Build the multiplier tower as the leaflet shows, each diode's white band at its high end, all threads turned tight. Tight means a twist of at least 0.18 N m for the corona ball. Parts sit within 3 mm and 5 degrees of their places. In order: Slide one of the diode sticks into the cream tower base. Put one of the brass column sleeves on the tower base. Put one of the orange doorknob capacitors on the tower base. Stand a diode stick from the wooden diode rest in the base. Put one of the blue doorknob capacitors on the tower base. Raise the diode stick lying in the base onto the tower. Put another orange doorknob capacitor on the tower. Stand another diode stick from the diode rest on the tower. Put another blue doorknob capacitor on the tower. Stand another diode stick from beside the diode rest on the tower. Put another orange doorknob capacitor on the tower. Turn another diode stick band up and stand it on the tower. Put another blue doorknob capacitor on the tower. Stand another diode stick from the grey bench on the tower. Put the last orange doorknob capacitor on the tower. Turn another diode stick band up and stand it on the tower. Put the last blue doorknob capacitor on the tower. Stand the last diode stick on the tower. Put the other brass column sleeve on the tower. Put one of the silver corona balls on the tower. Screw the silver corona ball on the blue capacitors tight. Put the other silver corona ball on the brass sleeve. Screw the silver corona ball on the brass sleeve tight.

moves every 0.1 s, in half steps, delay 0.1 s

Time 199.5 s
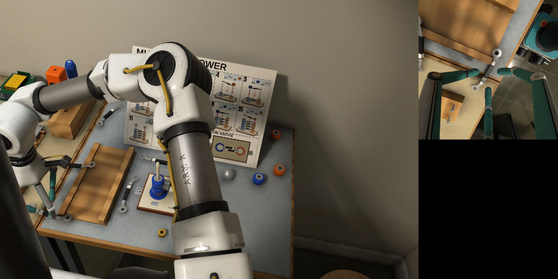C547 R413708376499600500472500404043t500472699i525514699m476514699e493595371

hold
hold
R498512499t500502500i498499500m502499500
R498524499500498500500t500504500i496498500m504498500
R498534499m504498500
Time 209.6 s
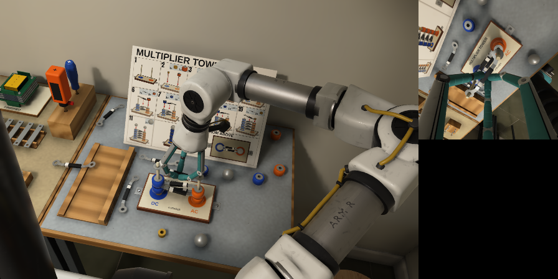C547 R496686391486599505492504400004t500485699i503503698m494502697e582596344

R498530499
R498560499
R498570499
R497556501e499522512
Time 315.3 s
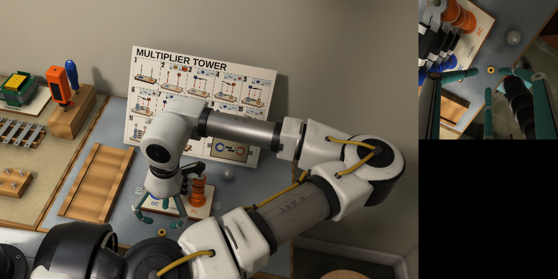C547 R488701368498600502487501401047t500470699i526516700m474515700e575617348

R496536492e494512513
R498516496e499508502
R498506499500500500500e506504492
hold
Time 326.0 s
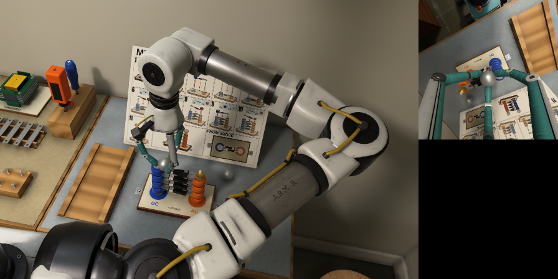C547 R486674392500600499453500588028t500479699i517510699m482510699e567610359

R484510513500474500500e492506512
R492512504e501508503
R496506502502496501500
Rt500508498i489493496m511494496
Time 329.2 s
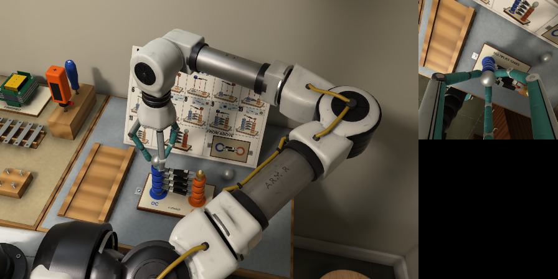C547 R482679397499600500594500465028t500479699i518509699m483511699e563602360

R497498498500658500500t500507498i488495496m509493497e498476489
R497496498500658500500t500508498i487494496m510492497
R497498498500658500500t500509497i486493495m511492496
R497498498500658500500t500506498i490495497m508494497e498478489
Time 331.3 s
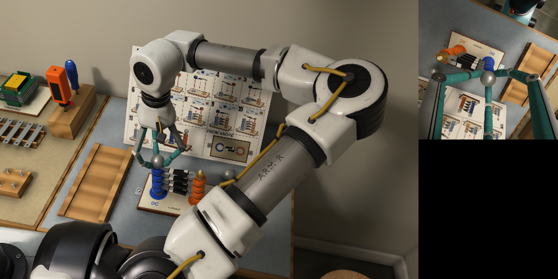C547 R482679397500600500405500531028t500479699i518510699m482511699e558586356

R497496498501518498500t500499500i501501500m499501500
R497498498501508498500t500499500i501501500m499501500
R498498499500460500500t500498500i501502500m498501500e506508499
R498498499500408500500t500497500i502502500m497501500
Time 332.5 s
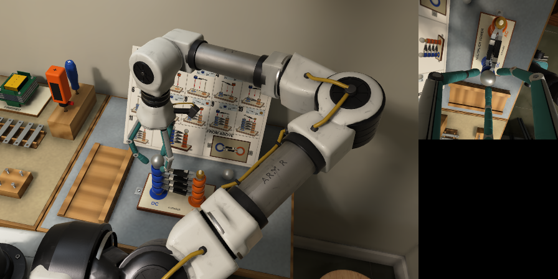C547 R482679397500600500465500406041t500473699i523514700m477514699e561594358

R498498499500338500500
R498498499500338500500e511524502
R497496498500336500500
R497496498502336501500
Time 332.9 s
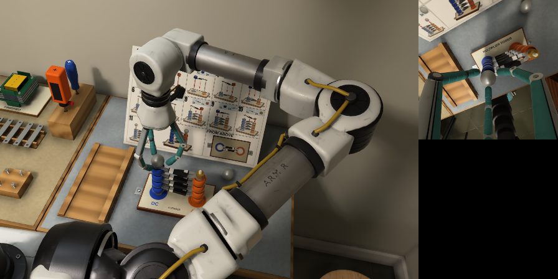C547 R482679397500600499551500414041t500473699i523514700m477514699e562598359

R498498496502338501500e512530501
R498498499502338501500
R498498499500338500500e508526503
R498496499500338500500
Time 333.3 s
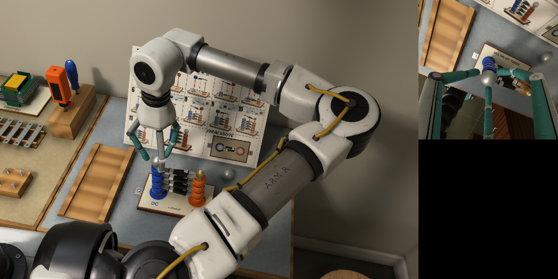C547 R482679397499600500599501487041t500473699i523514700m477514699e563602360

R497496498500338500500e506520502
R498496499500338500500
R497498498500338500500
R497498498500338500500e505522503
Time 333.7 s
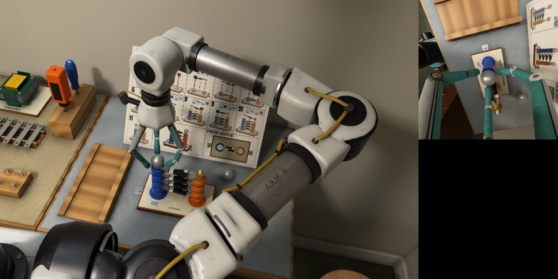C547 R482679396500600499572501569041t500473699i523514700m477514699e563606361

R498498499500336500500
R498496499502336501500e506516499
R497498498500338500500
R498498499500346500500
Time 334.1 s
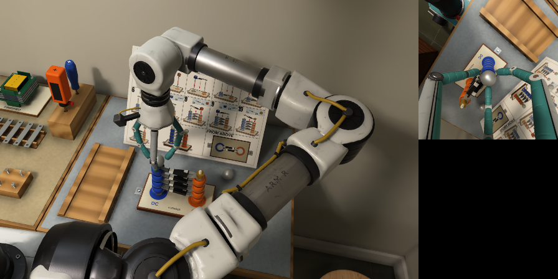C547 R482679397500600500491500600041t500473699i523514700m477514699e564609363

R497498498500388500500
R497498498500434500500
hold
hold
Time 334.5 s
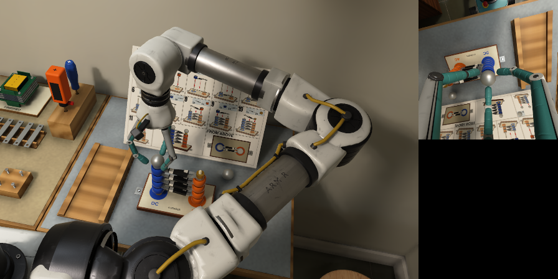C547 R482679397500600500437500578041t500473699i523514700m477514699e564612363

hold
hold
R498498499500498500500t500502500i497498500m502498500
R499498497500496500500t500504500i495497500m504497500
R499498497500494500500
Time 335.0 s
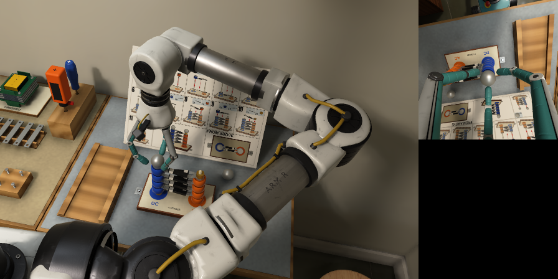C547 R482679397500600500435500576040t500474699i523513700m478513699e564612363

R499498497500502500500t500504500i496498500m504498500
R498498499500544500500t500504501m501500500e506494492
R498498499500594500500t500502499i495497498m505497498
R498498499501632498500t500505497i489494496m510493496e504482491
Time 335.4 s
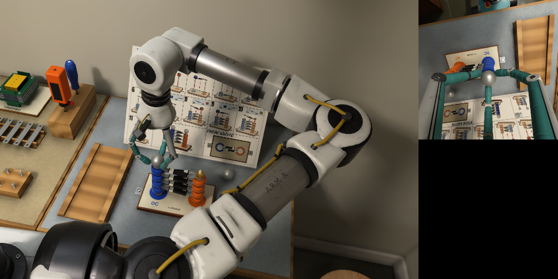C547 R482679396500600499438500578031t500478700i519511700m481512700e564612363

R498500499501650498500t500507497i486494495m512492496
R497498498500658500500t500505499i489496497m508494498e501480488
R498498496500660500500
R498498496500662500500t500506499i489496497
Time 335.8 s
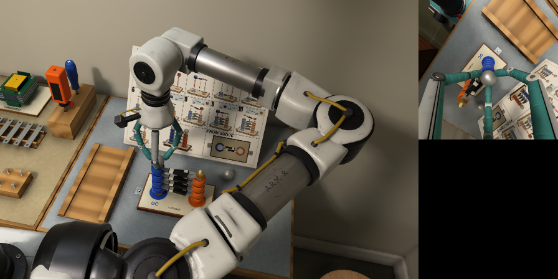C547 R482679397500600500509500600029t500479698i518510699m482511699e564609362

R499498497500662500500m509494497e503482488
R498498499500660500500
R498498499500660500500
R497498498500660500500t500506498i488495496m509493497e501484491
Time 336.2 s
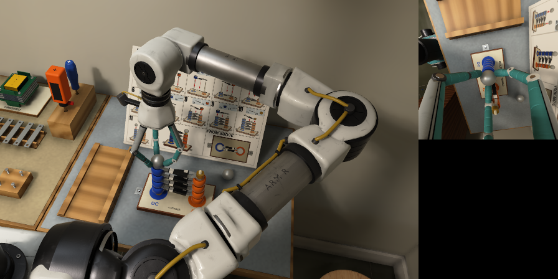C547 R482679397500600500583500556029t500479699i518510699m482511699e564605361

R497498498500662500500
R497498498500662500500t500507498e500480490
R498498496500662500500m511494496
R498498496500660500500e498476489
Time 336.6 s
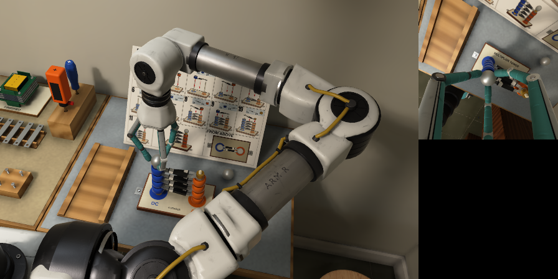C547 R482679397500600500596500471029t500479698i518510699m482510699e563602360

R497498498500660500500i487495496m511493496
R498498499500660500500t500508498
R498500499498662499500e497476491
R498498499498662499500
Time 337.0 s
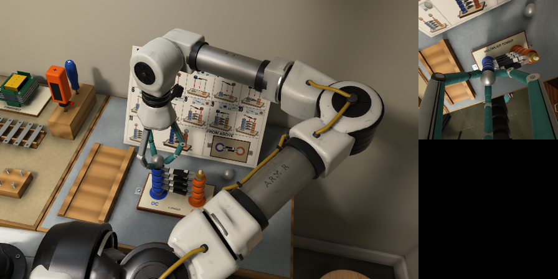C547 R483679397499600500538500408029t500479698i518510699m482510699e563598359

R497498498498662499500i486494496m512493496
R497498498500660500500e496474488
R497498498500660500500t500508498m513492496
R498498499501660498500
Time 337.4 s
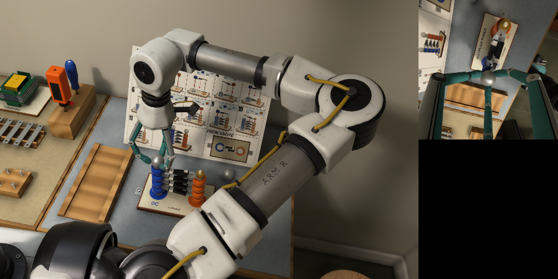C547 R482679397500600500452500412029t500479698i518510699m482510699e561594358

R498498499500662500500e491472489
R498498499500662500500
R498498499500654500500
R498498499500612500500
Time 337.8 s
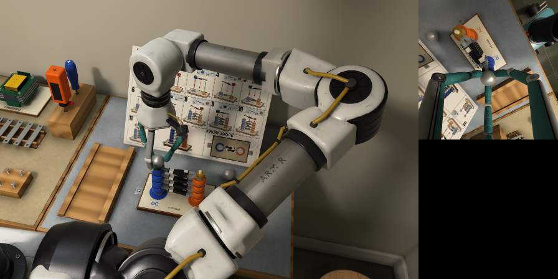C547 R482679397500600500402500481028t500479698i518510699m482510699e560589356

R498498499500564500500
hold
hold
hold
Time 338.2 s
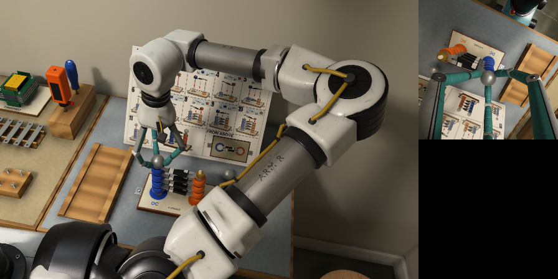C547 R482679397500600500404500529028t500479698i518510699m482510699e559586356

hold
R498498499500508500500t500506498i490494497m510495497
R498498499500516500500t500502499i497498499m503498499
R498498499500518500500t500499500i500501500m499500500e498494496
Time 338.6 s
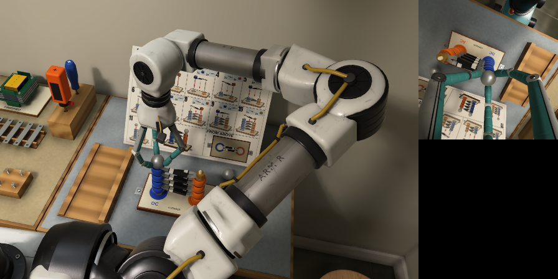C547 R482679397500600500405500531029t500479698i518510699m482510699e559586356

R497498498500508500500t500499500i500501500
R497498498500460500500t500498500i501501500m498500500
R497500498500408500500t500498500i501502500m498501500
R498500499500368500500t500498500i502502500m498501500e514534507
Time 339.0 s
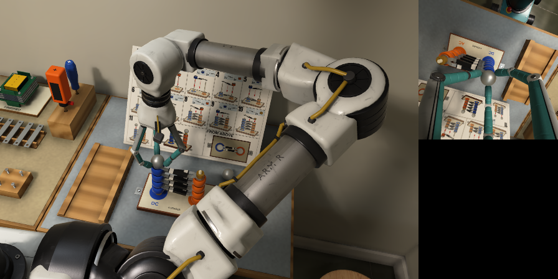C547 R482679397500600500406500533033t500477698i520511700m480511699e558586355

R498498499501348498500i503502500m498501500
R498498499501342498500t500498501m498501500
R498498496501338498500t500498501e514536507
R497498498500338500500m499501500
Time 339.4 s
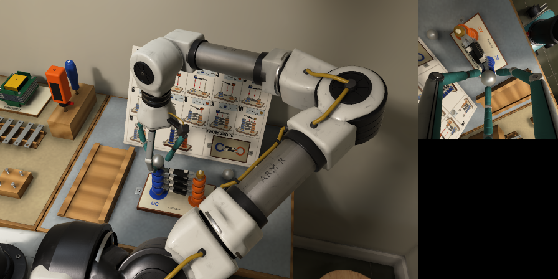C547 R483679397500600500409500458039t500475699i523513700m478513699e560591357

R498498499500338500500e511530505
R498498499500338500500
R498498499500338500500
R497498498500338500500e512528503
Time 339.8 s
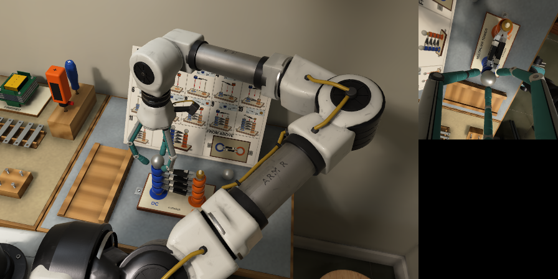C547 R483679397500600500476500403040t500474699i523514700m477513699e562595358

R498498499500338500500
R497498498502338501500
R497498498502336501500e509526501
R499498497500336500500
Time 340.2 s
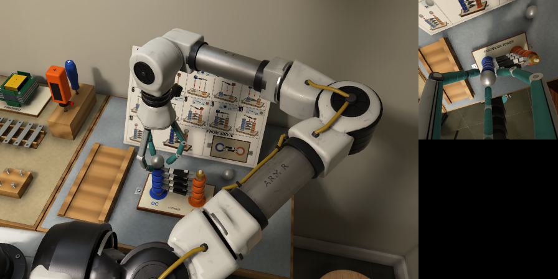C547 R482679397500600500561500420040t500474699i523514700m477513699e563600360

R498498499500338500500
R497498498500338500500e508526503
R497498498500338500500
R497496498500338500500e506520502
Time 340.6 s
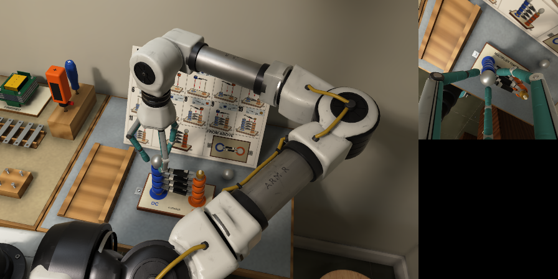C547 R483679397500600500600500498041t500474699i523514700m477513699e563604361

R497498498500338500500
R498498499500338500500
R498498499500338500500e506524502
R498498499500336500500
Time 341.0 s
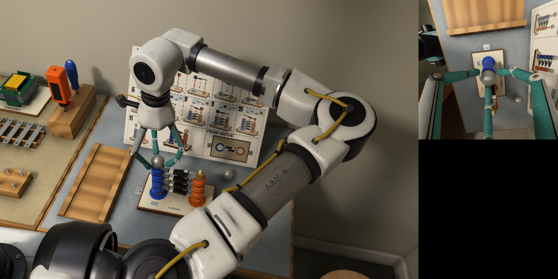C547 R482679397500600500564500577041t500474699i523514700m477513699e564607362

R497496498500336500500e504516501
R497498498500338500500
R498498499500346500500
R499498497500388500500
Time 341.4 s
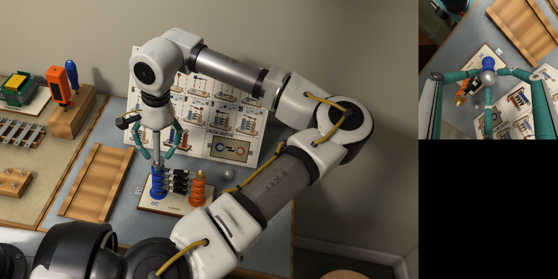C547 R482679397500600500480500598041t500474699i523514700m477513699e564610363

R498498499500434500500
hold
hold
R497498498
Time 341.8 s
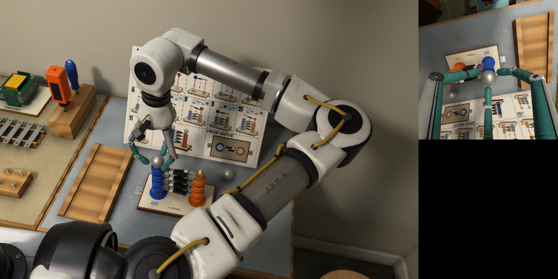C547 R483679397500600500436500577041t500474699i523514700m477513699e564612363

hold
Rt500502500i498498500m502499500
R497498498500498500500t500504500i496497500m504498500
R497498498500496500500t500504500i496497500m504498500
R497498498500494500500t500504500i496498500m504498500
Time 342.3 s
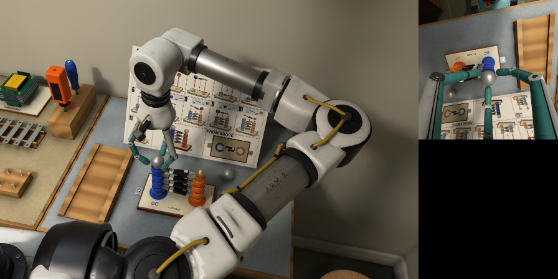C547 R483679397500600500435500576036t500476699i521512700m479512699e564612363

R498498499500502500500t500501499i497499499e505496493
R498498499500544500500t500505498i492496497m507496497e507490490
R498498499500594500500t500509497i487493495m512493495
R498498499500632500500t500508498i488494496m510493496
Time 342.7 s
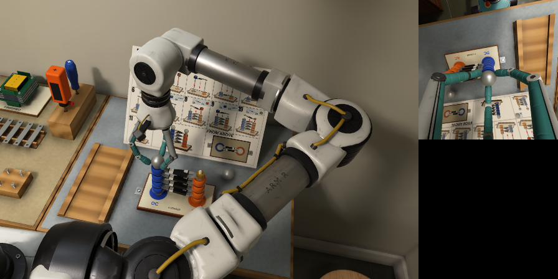C547 R482679397500600500438500578030t500478699i519510699m481511699e564611363

R498496499501650498500e503486492
R498498496501658498500
R498498496500660500500t500508498
R499498497500662500500i487494496m510493497e503482488
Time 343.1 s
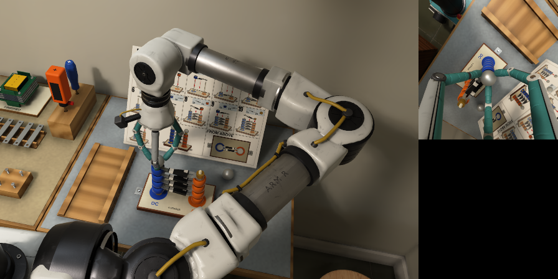C547 R482679397500600500509500600029t500479698i518510699m482511698e564609362

R499498497500662500500m511493497
R497496498500662500500t500508498e500478490
R497498498500660500500t500509498i486493496
R498498499500660500500m511492496e500480490
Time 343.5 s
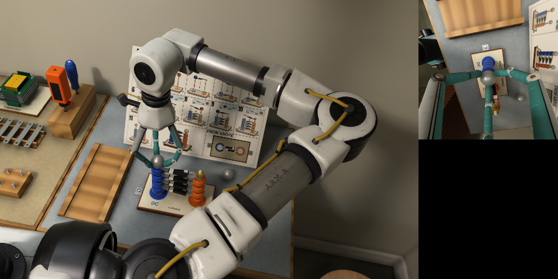C547 R482679397500600500583500556029t500479698i518510699m482511699e564606361

R499498497500660500500
R498498496500662500500
R498498496500662500500e498476489
R498498496498662499500
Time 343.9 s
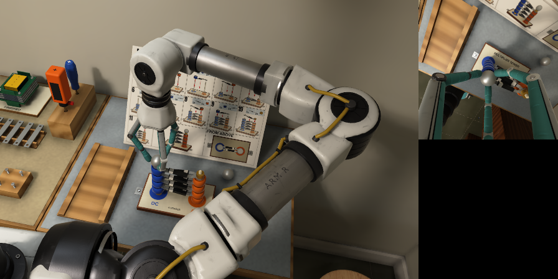C547 R482679397499600500596501471029t500479699i518510699m482510699e563603360

R497498498498660499500
R497498498500660500500e497478491
R498498499500660500500
R497498498500662500500
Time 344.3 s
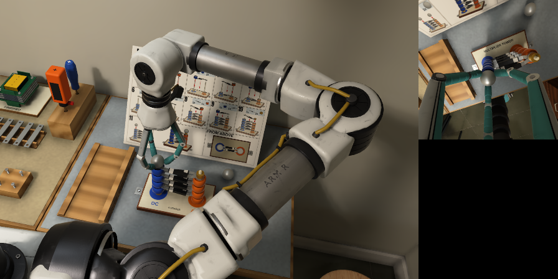C547 R483679397499600500538500407029t500479699i518509699m482510699e563599359

R497498498498662499500e497476491
R497498498498662499500
R497498498498660499500
R498498499500660500500e493474488
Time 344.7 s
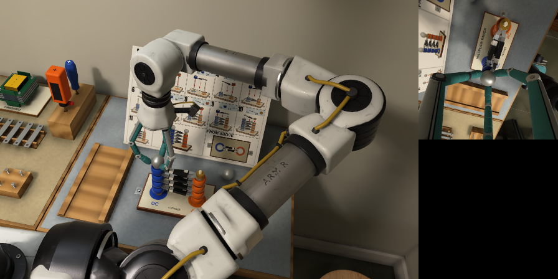C547 R482679397500600500452500412029t500479699i518510699m482510699e561594358

R498498499500660500500
R498498499501662498500e492466487
R497498498498654499500
R498498499500612500500
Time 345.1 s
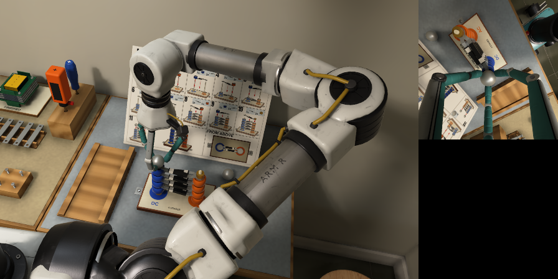C547 R482679397500600500402500482028t500479699i518510699m482510699e560589357

R498498499500564500500
hold
hold
hold
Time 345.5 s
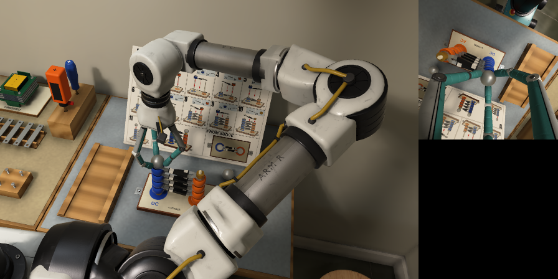C547 R482679397500600500404500529028t500479699i518510699m482510699e559587356

hold
R499498497500508500500t500507498i490495496m509494497
R499498497500516500500t500502499i497498499m503498499
R498498499500518500500t500499500i501500500m499500500
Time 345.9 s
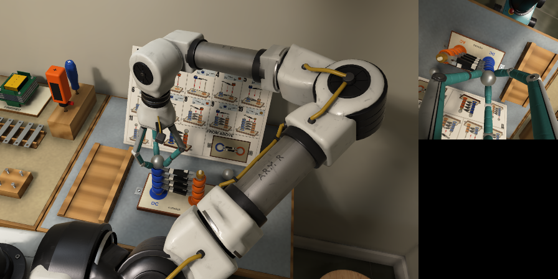C547 R482679397500600500405500532029t500479699i518510699m482511699e559586356

R497498498500508500500t500498500i501500500m499500500
R497498498500460500500t500498500i501501500m498500500e506508499
R497498498500408500500t500498500i501501500m498500500
R497498498500368500500t500498500i502501500m498501500
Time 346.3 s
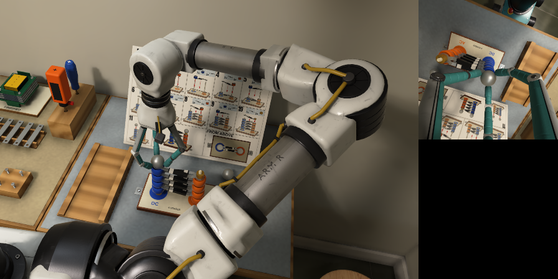C547 R482679397500600500404500527033t500477698i520511699m480512699e559586356

R498498499500348500500t500498500i503502500m498501500e515532506
R498498499502342501500t500498501m498501500
R498498499502338501500
R497498498500338500500
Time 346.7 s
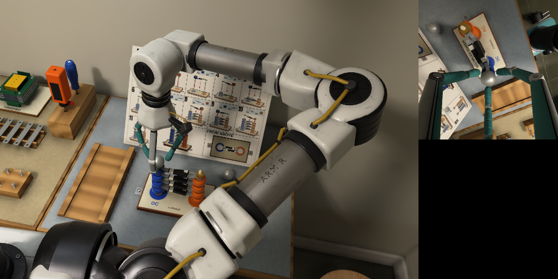C547 R482679397500600500414499448040t500474699i523513699m477513699e560591357

R498498499501338498500t500499500e510530507
R497498498501338498500
R498496496502338501500
R498498496502338501500e511532502
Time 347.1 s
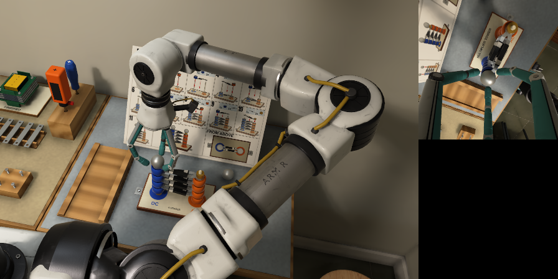C547 R482679396500600500487500401041t500473699i523513699m477513699e562596359

R498498499500338500500
R498498499500336500500e508524503
R497498498500336500500
R498498499500338500500
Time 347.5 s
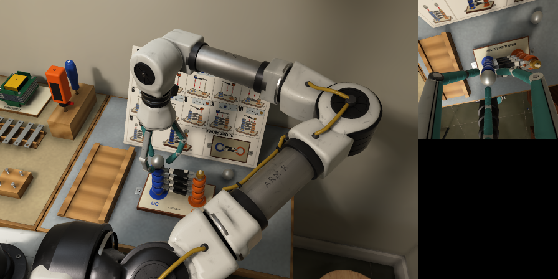C547 R482679396500600499569500428041t500473699i523513699m477513699e563600360

R498498499502338501500e509528501
R498498499502338501500
R497498498500338500500e509522501
R497498498500338500500
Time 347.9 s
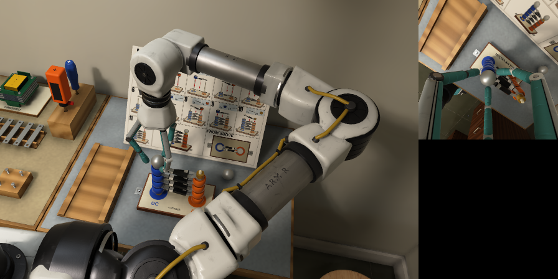C547 R483679397500600500600501509041t500473699i523513699m477513699e563604361

R497498498500338500500e506520502
R498498499500338500500
R498498499500338500500
R498498499500336500500e506524502
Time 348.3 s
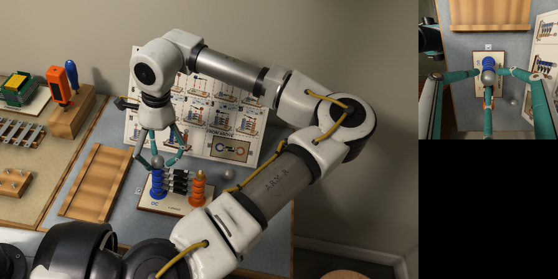C547 R482679397500600500555501583041t500473699i523513699m477513699e564607362

R497498498500336500500
R497498498500338500500e504518501
R497496498500346500500
R497498498500388500500
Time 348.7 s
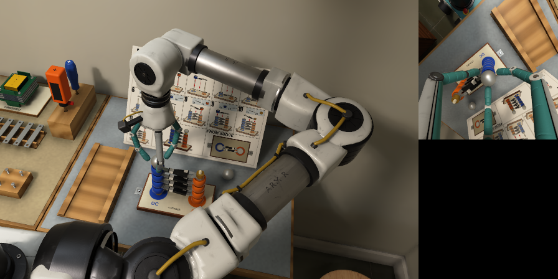C547 R483679397500600499469500595041t500473699i523513699m477513699e564610363

R498498499500434500500
hold
hold
hold
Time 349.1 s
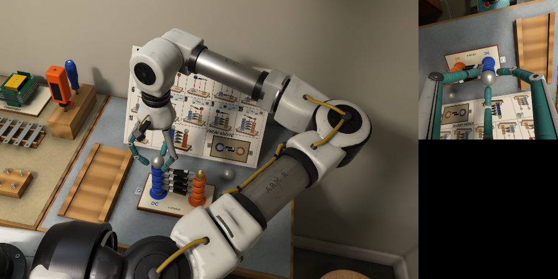C547 R483679397500600499436500577041t500473699i523513699m477513699e564612363

R497498498
Rt500503500i497499500m502499500
R497498498500498500500t500505500i496498500m504498500
R497498498500496500500t500505500i496498500
R497498498500494500500t500505500i496498500m504498500
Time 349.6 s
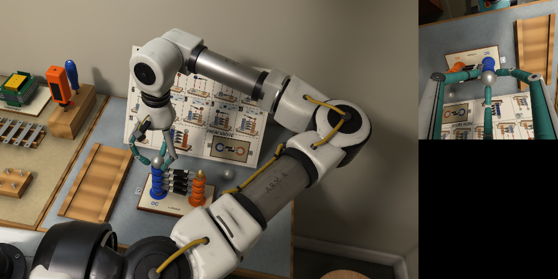C547 R483679396500600499435500576034t500477699i520512699m480512699e564612363

R497498498500502500500t500501500i498499500m501499500
R497498498500544500500t500505498i493496498m506496498e505494493
R498498499501594498500t500509497i488493496m512494496
R498498499501632498500t500510496i487493495m514492495e504482491
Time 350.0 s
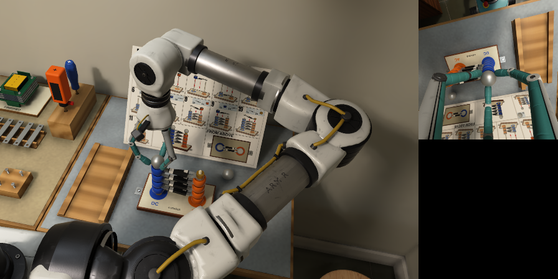C547 R482680396500600499443501582030t500479699i518510699m481511699e564612363

R498496499500650500500t500509497i487493495m512492496
R498496499500658500500
R498496499500660500500e505486489
R497498498500662500500
